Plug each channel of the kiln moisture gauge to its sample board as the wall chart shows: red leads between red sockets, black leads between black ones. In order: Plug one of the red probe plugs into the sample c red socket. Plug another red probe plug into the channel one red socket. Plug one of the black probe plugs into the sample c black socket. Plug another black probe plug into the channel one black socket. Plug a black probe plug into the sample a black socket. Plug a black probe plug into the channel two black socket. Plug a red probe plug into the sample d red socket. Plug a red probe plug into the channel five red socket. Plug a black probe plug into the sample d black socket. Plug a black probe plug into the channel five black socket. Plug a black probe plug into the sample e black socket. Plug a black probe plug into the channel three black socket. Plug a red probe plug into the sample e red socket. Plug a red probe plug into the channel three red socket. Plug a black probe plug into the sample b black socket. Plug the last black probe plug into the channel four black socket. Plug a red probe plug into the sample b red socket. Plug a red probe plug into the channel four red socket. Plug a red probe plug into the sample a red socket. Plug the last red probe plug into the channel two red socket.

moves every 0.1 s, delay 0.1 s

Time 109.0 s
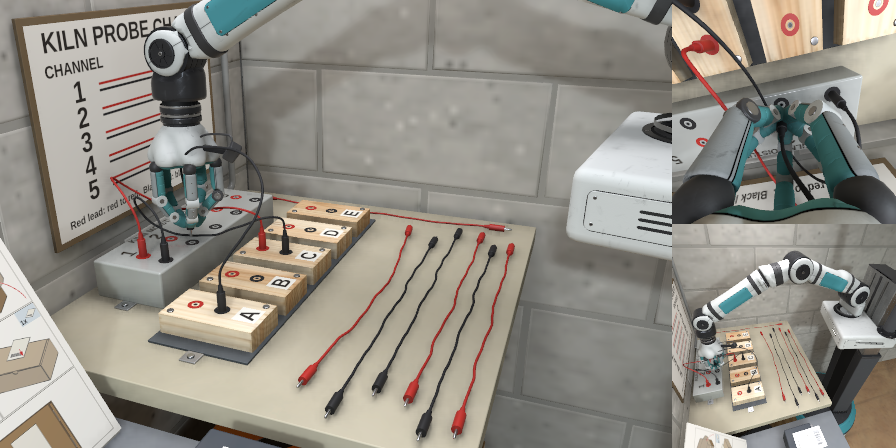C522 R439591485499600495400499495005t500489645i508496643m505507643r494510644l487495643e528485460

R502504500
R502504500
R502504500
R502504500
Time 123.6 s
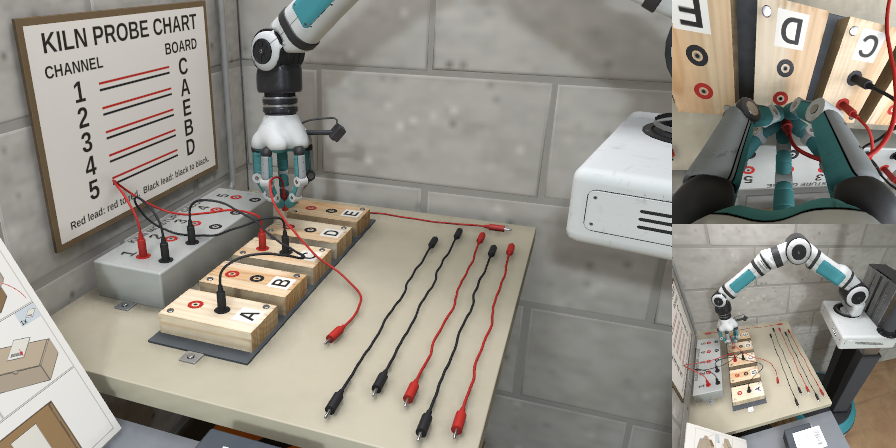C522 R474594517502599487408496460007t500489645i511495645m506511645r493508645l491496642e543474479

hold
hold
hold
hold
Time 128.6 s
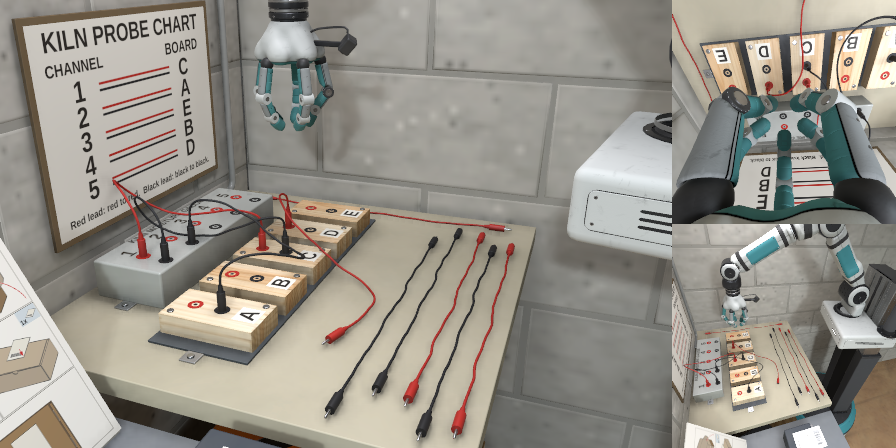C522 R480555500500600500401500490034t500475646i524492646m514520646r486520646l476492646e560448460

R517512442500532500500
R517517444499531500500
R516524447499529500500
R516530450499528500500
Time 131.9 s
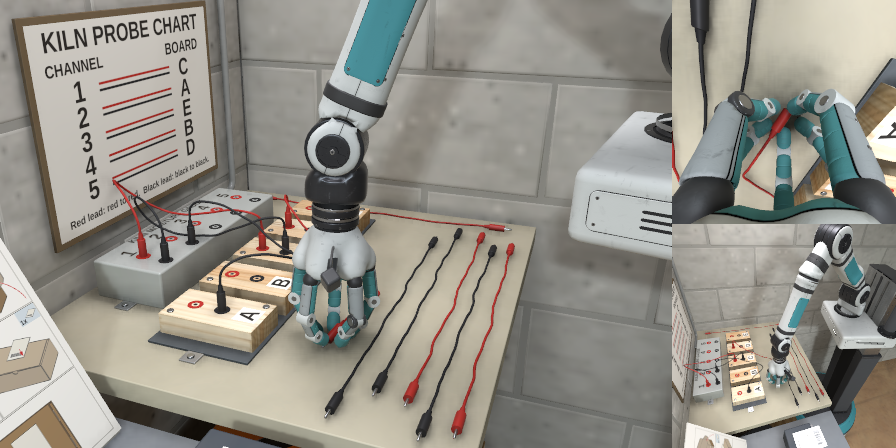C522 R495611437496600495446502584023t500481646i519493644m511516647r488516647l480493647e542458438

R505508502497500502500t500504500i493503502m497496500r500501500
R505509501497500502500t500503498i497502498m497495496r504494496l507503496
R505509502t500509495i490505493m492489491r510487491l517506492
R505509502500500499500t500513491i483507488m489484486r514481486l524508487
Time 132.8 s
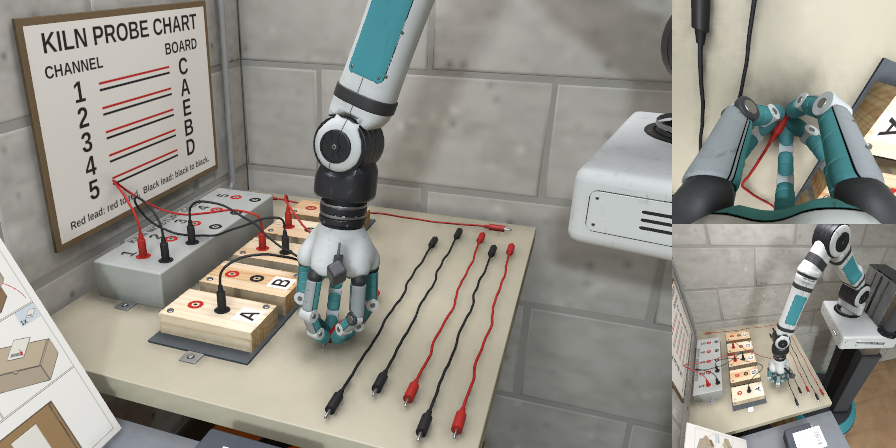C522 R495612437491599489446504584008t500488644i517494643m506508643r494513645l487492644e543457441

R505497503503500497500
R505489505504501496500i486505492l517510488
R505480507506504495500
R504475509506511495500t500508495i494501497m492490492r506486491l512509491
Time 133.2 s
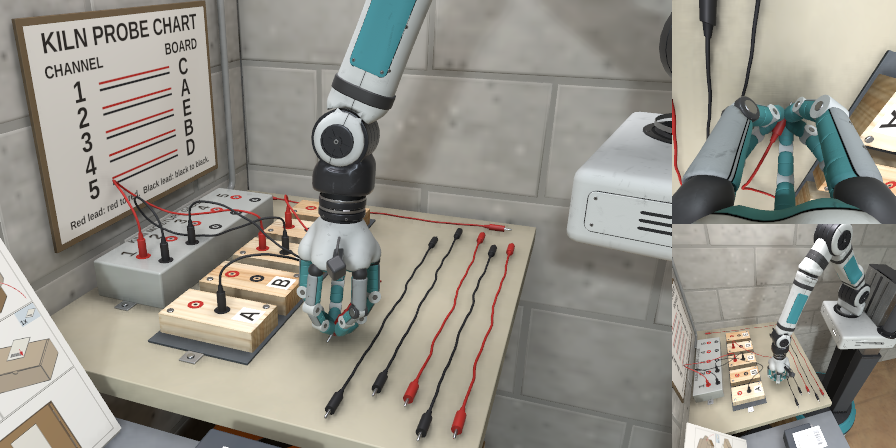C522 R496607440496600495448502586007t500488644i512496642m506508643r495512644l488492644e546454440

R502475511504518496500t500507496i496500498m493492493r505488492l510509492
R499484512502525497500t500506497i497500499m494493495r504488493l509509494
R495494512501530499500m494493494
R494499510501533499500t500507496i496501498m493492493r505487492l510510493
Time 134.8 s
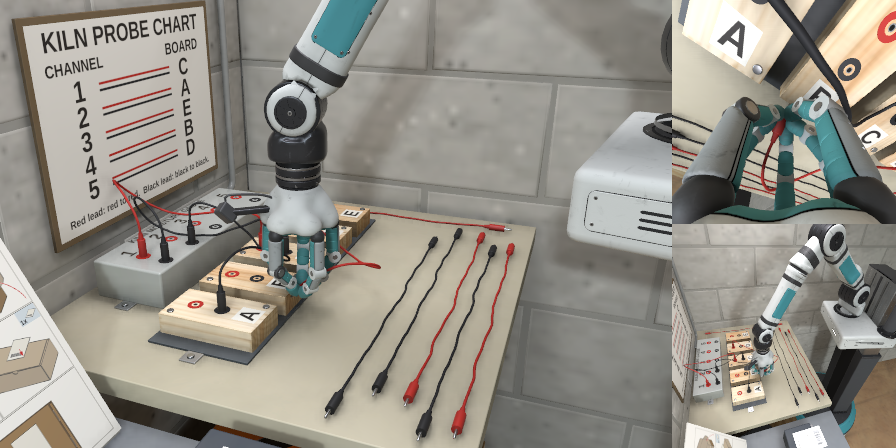C522 R483603454500600500564500577007t500488645i512496642m506508643r495512645l488492645e543458445

R493495503500500500500
R494496503t500507496
R497496502
R499494501
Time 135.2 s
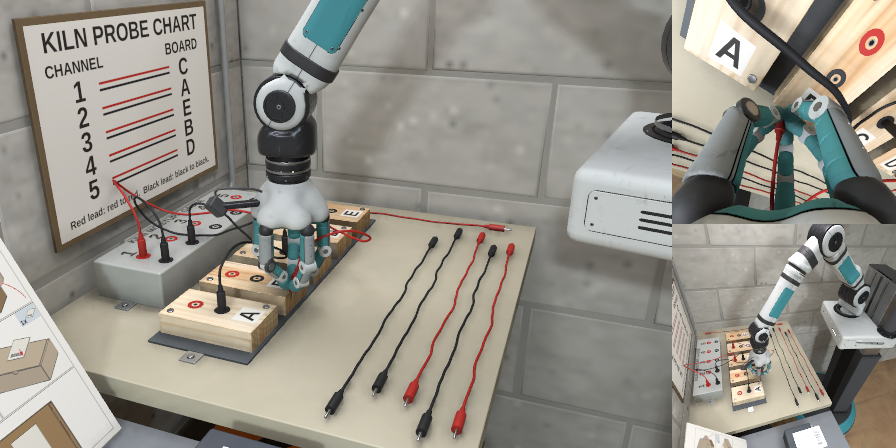C522 R480601456500600500564500577006t500489644i511496642m506507644r495512645l487492645e543458446

R500490501
R501479501
R501467502500499500500t500508495i492503495m492490492r507486491l514508491
R501455503500498500500t500506497i494502497m493492494r506487493l512508493
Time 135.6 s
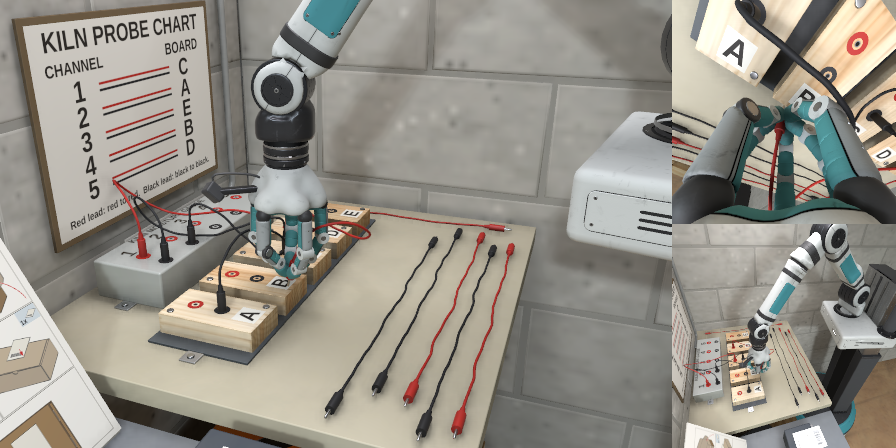C522 R480595456500600500563500577006t500490644i511496642m506506644r495512645l487492645e545456446

R499447505500497500500t500507496i494503496m493491493r506487492l513508492
R498448509500493499500
R495456516500489499500t500509495i491504495m491489491r507484490l515509490
R490472528499481498500t500511493i489504493m490488489r509483488l517510488
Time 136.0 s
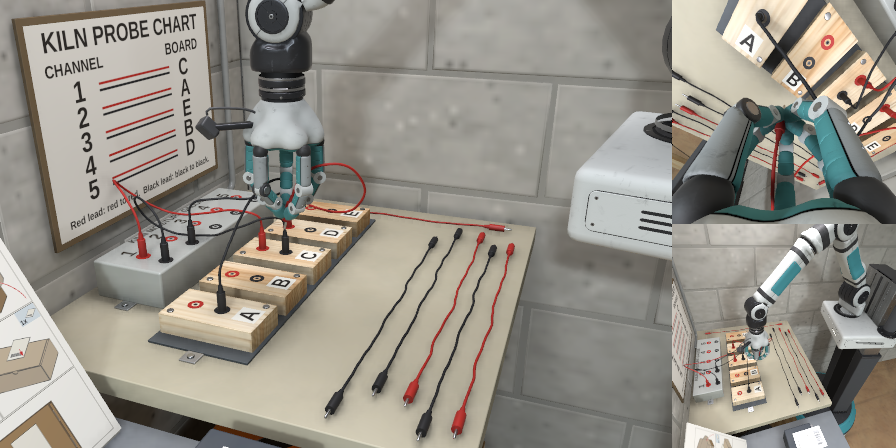C522 R479573459500600500557500582006t500490644i511496642m506506644r495512645l488492645e556447445

R486487539499473498500m489487488r509482487l518510487
R484497545500468498500i489504493m490487489l518510488
R483499546501466498500
R483499546501466498500
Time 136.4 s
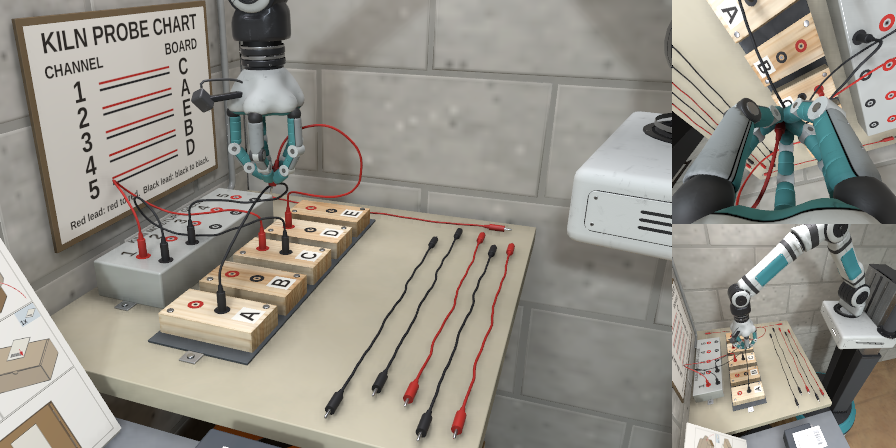C522 R472568476503600500518500598005t500490644i510496641m506506643r495512645l488493645e554449451

R483499547501466498500
R484499548502466498500
R484499547502466498500
R483499547502466499500
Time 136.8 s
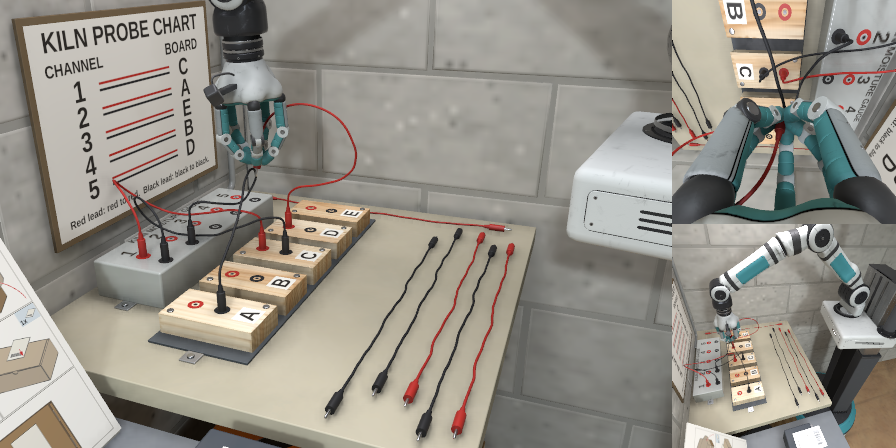C522 R463568500506600504461498592005t500490644i510496641m506506643r495512645l488493645e545461462

R483499547502465499500
R484499547502465499500
R484499546502466500500
R484500546503467500500
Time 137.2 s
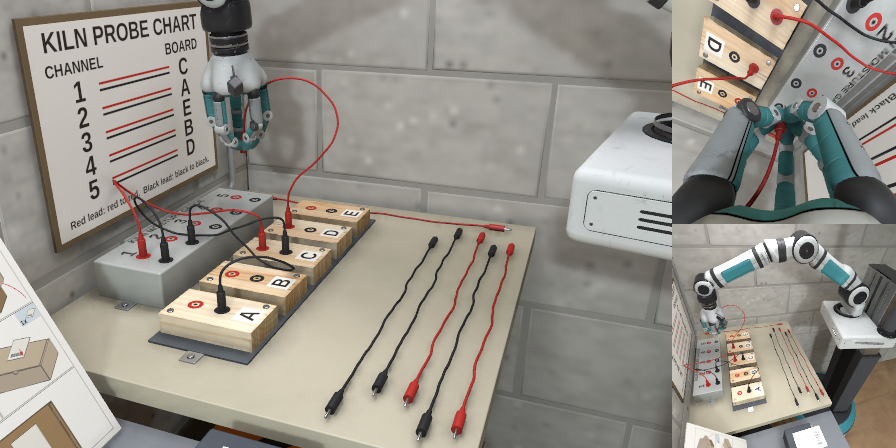C522 R456568518504600508424498565005t500490644i510496641m506506643r495512645l488493645e540470468

R485503544503468500500
R488514534502474500500
R492525524501482501500
R496535513501490501500
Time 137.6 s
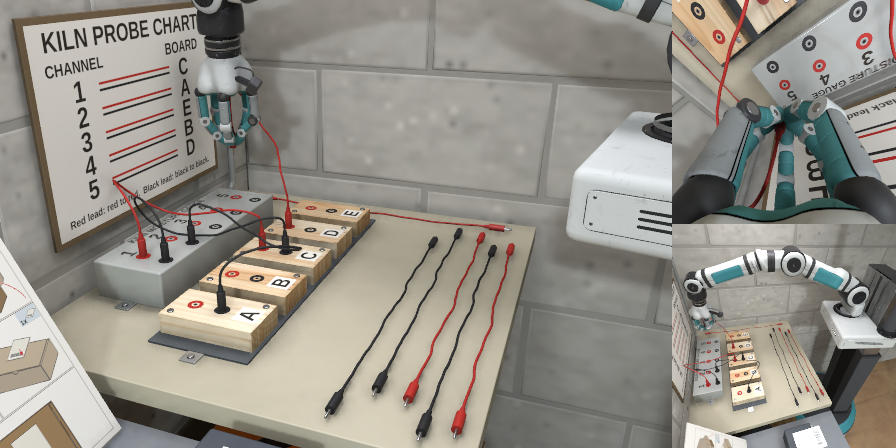C522 R450572535500599512404497528005t500490644i510496641m506506643r495512645l488493645e536484477

R500538506
R501530501501499501500
R501517500t500509495i492504495m491490491r507485490l515509490
R502506500t500506496i495503497m493492494r505487492l512508492
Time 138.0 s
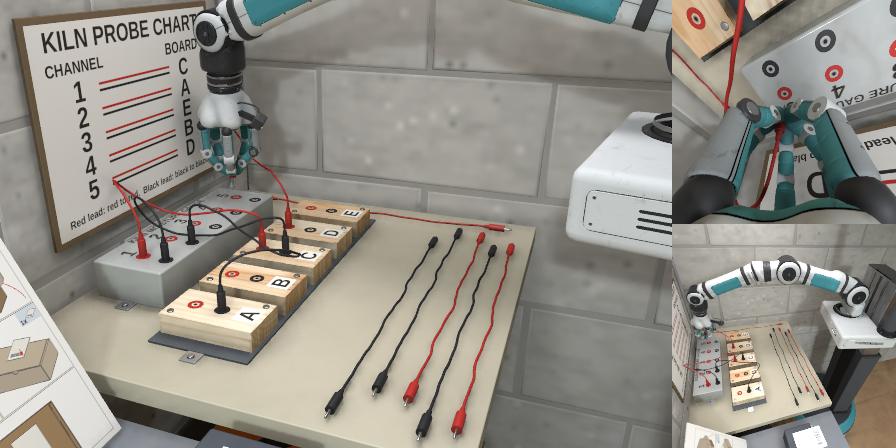C522 R448587538499599513402496521005t500490644i510496642m506506643r495512645l488493645e533494480

R502501500500500500500
Rt500507496
hold
hold
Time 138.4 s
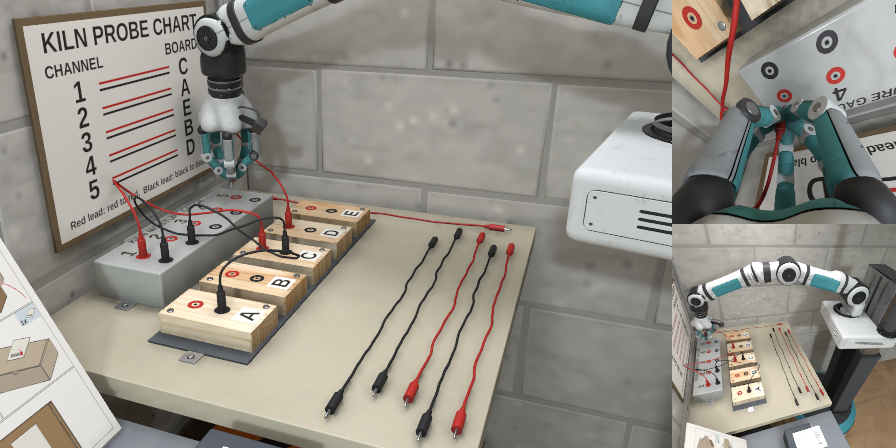C522 R449588538499599513402496521006t500490644i511496642m506506644r495512645l488492645e533495480

hold
R502499500
R503499500
hold
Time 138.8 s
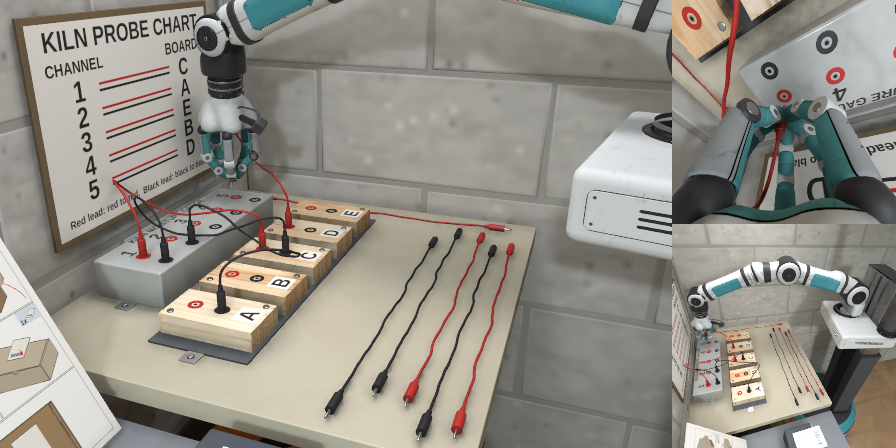C522 R449588538499599513402496521006t500490644i511496642m506506644r495512645l488492645e533495480

hold
hold
R502499500501500500500
R502501499502500501500
R502502498504500501500
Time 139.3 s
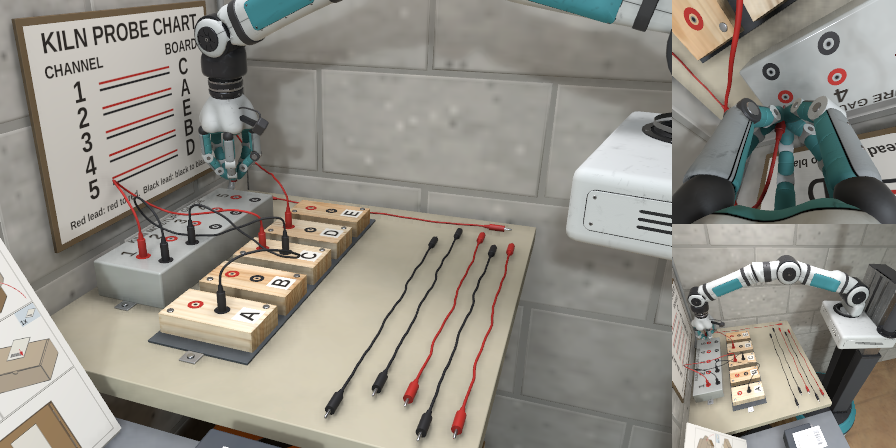C522 R449588538499599514402496521006t500490644i511496642m506506644r495512645l488492645e533493479

R502503498505500501500
R502504498505500501500
R503505498505500502500
R502504498504500502500
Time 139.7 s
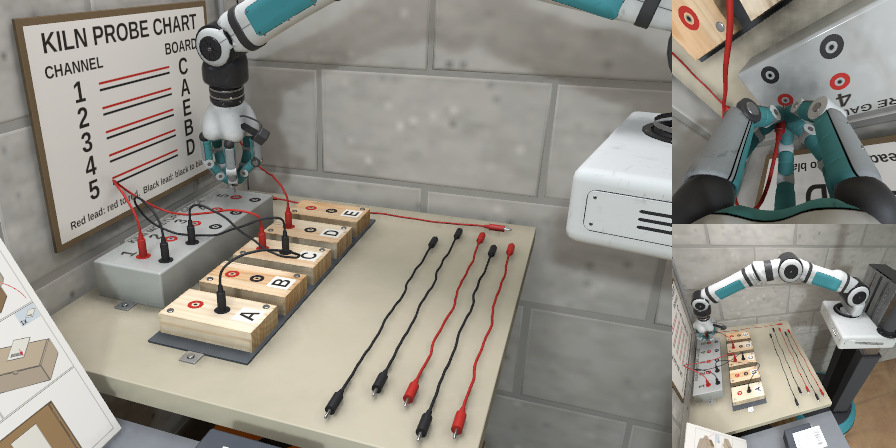C522 R449590537497598521402493521006t500490644i511496642m506506644r495512645l488492645e533491478

R502503498503500501500
R502504499502500500500
R502504500
R502505500
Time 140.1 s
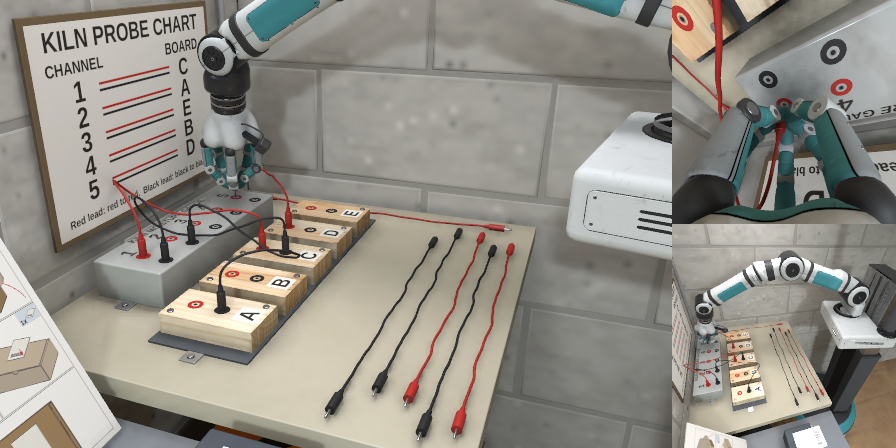C522 R449592536496597525403491521006t500490644i511496642m506506644r495512645l488492645e534489476

R502504500
R502505500t500508496i493503496m492490492r506486492
R502506500t500509494i491504494m491489490r507485490l515508490
R502506500t500511493i489504493m490487489r509483488l517509488
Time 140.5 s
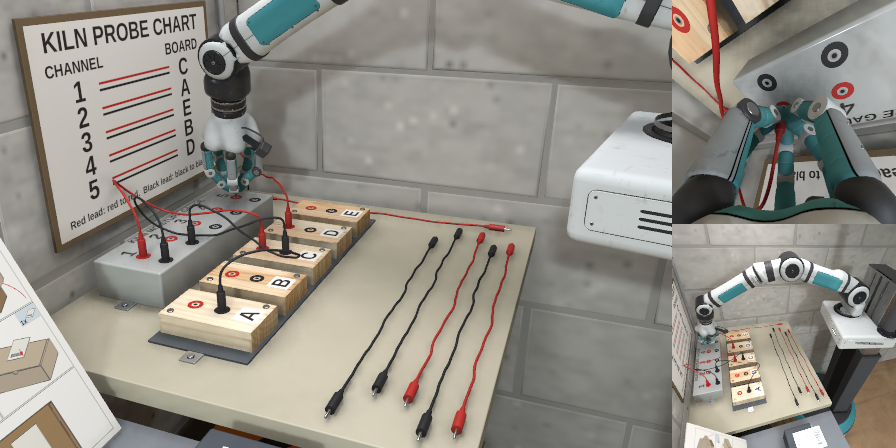C522 R450594536496597525403491521005t500490644i511496642m506506644r495512645l488493645e533490476

Ri488505492m489486488r509482487l518510488
hold
hold
R501501500t500518488i480507485m484479480r514475479l526513479
R501499500t500516489i481507486m486481482r513477481l524511482
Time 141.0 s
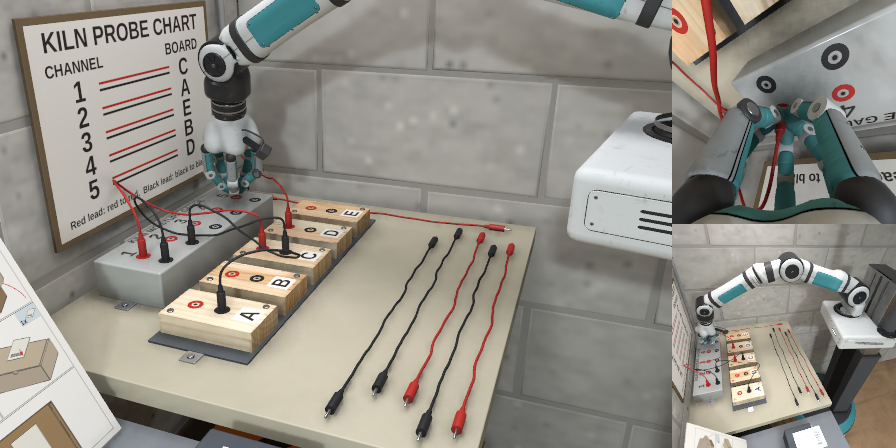C522 R450594536496597525403491521005t500490644i510496641m505506643r495512645l488493645e533490476

Rt500506497i494502496m495493495r505492495l509504495
Rt500499500i501500500m500501500r499500500l499500500
Rt500499500i501500500m501501500r499501500
Rt500499500i501500500l499500500
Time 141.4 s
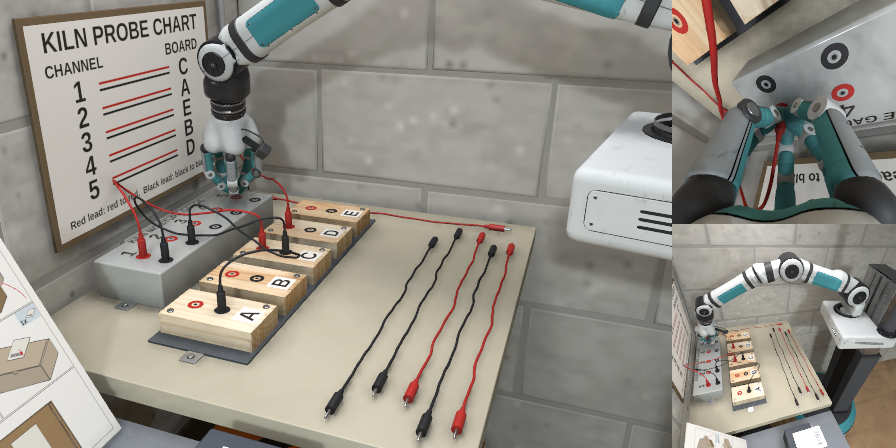C522 R449594536496597525403491521006t500489644i511496642m506507644r495513645l487492645e533490476

Rt500499499m500500499r500500499
Rt500498499i502499499m501502499r499501499l498500499
Rt500492500i508498501m505508501r495504500l493499500
Rt500488502i514496503m508512502r492507501l487499500
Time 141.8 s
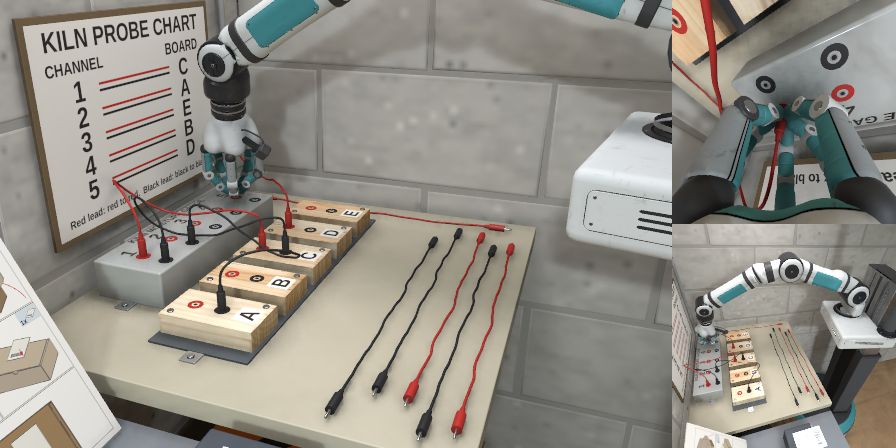C522 R449594536496597525403491521012t500486644i513495642m507509643r493515645l485491645e533490476

Rt500488502i514496504m508512503r492507502l489499501
Rm506508502r494505501l494500501
Rt500496501i504499502
R502499500499500500500m502502501
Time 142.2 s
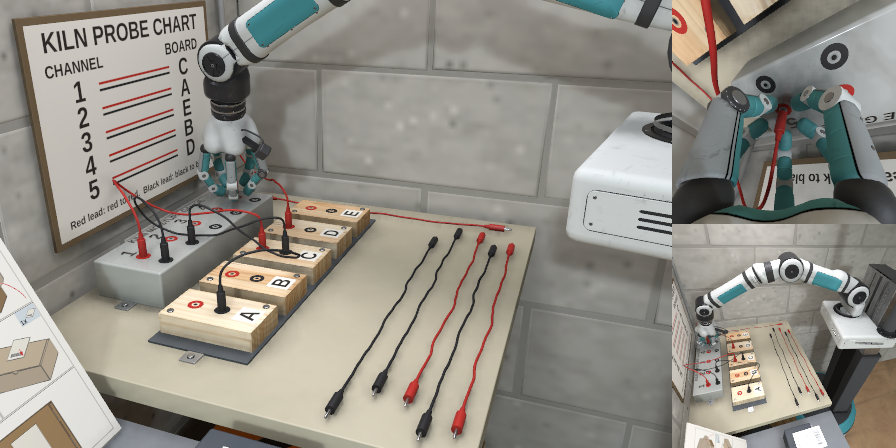C522 R449594536496597525403491521037t500474646i527491646m515521646r485522646l474491646e533490476

R502497502493500499500i499501500
R501495504487501498500t500499500i499501500
R501494506484501498500m500501500
R501494504484500498500
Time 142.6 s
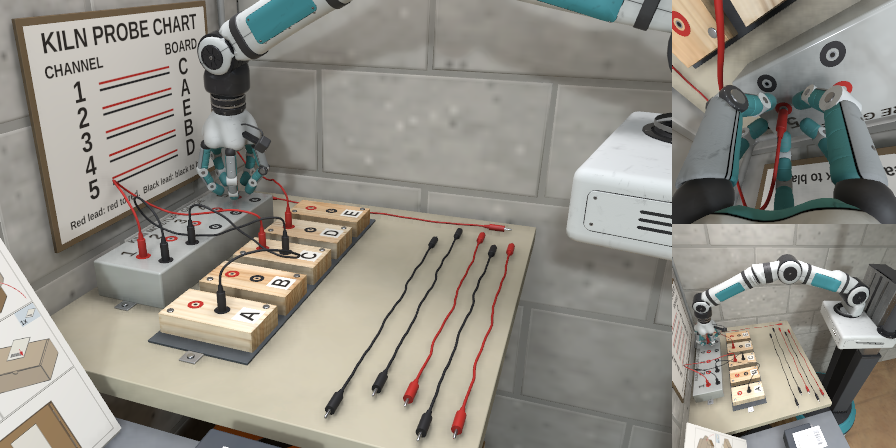C522 R449593537499599512403496522040t500472647i527491646m517522647r484523646l474491646e533498481

R501496502490500499500
R502498500
hold
R502499499500500500500t500502500i499500500m499498500r500499500l501501500
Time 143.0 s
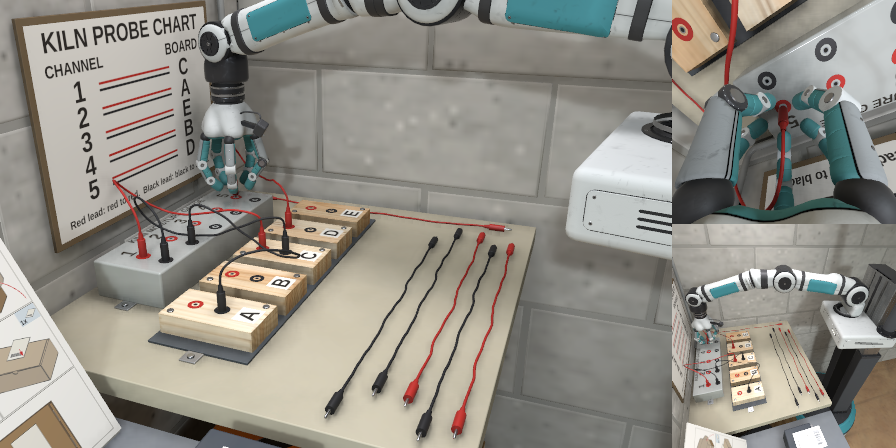C522 R449592538500600500403500523040t500472647i527491646m517523647r484523646l474491646e533505484

Rt500505500i496501500m497496500r502497500l504502500
Rm497496500
Rt500505500i496501500m497496500r502497500l504501500
Rt500505500i496501500m497496500r503496500l504501500
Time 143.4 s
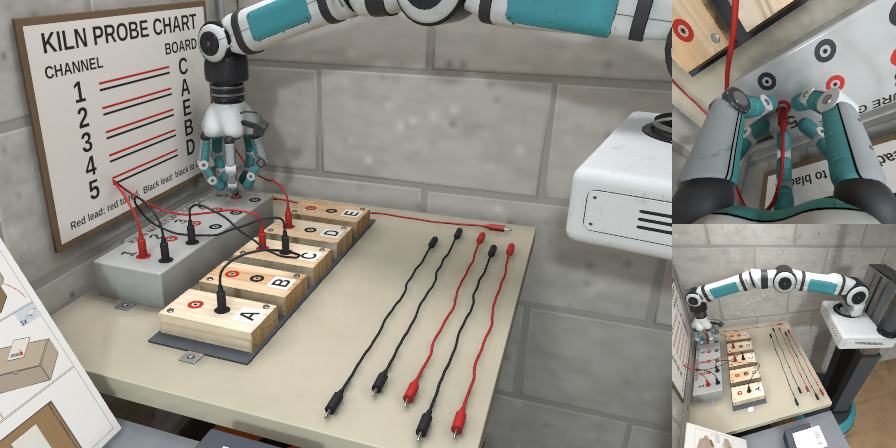C522 R449592537500600500403500523033t500476647i524492646m514519647r485520646l477493646e533505484

Rt500505500i496501500m497496500l504501500
Rt500505500i496502500m497495500r503496500l504501500
Rt500505500i496502500m497495500r503496500l504501500
Rt500505500i496502500m496495500r503496500l504502500
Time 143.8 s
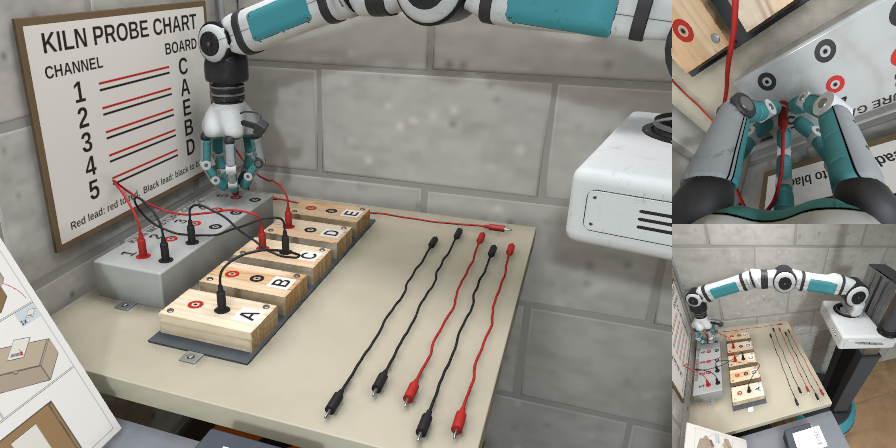C522 R449592537500600500403500523023t500482647i520493646m511515647r488517646l481494646e533505484

Rt500505500i495501500m496495499r503496500l504502500
Rt500505500i495501500m496495499r503496500l505502500
Rt500505500i495501500m496495500r503496500l505501500
Rt500500499i495502500m499500500r503496500l505501500
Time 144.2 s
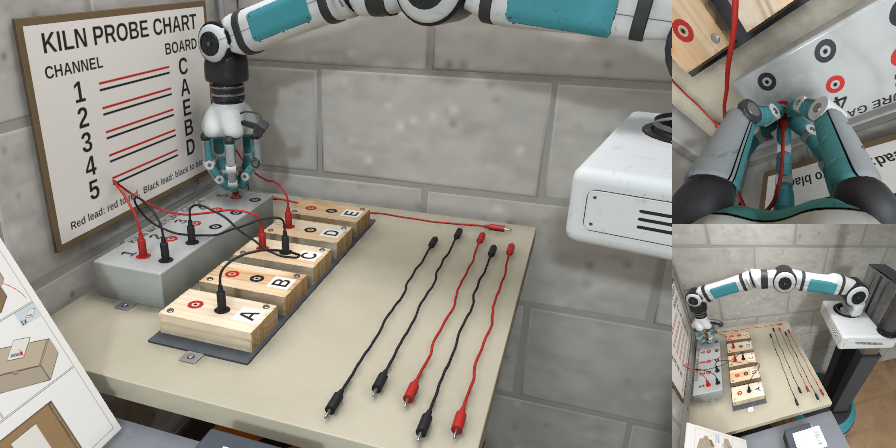C522 R449592537500600500403500523011t500488647i515495647m507510647r491512647l485495647e533505484

Ri495502500m500500499r500499500l501500500
Rt500500499i494502499l500500499
Ri493502500r500500499
Rt500506497i491503495m494492495r507491495l511504495
